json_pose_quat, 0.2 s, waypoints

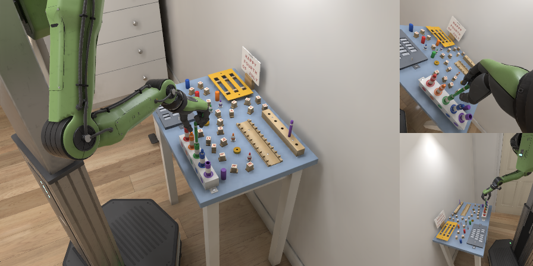R 270 -253 180, 3 -5 -100, 100 -7 3, 21, tips 15 29 125, 24 65 126, 7 65 125, -10 40 66. Base. Camera -262 -884 927, 48 55 -69, 73 -69 -4
{"arm": {"position": [0.270, -0.253, 0.180], "rotation": [0.026, 0.731, 0.681, -0.007], "gripper": 0.021, "thumb": [0.015, 0.029, 0.125], "index": [0.024, 0.065, 0.126], "middle": [0.007, 0.065, 0.125], "ring": [-0.010, 0.040, 0.066]}, "base": [0.000, 0.000, 0.000]}

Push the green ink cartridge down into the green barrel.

{"arm": {"position": [0.269, -0.252, 0.204], "rotation": [0.027, 0.732, 0.681, -0.007], "gripper": 0.022, "thumb": [0.015, 0.028, 0.125]}}
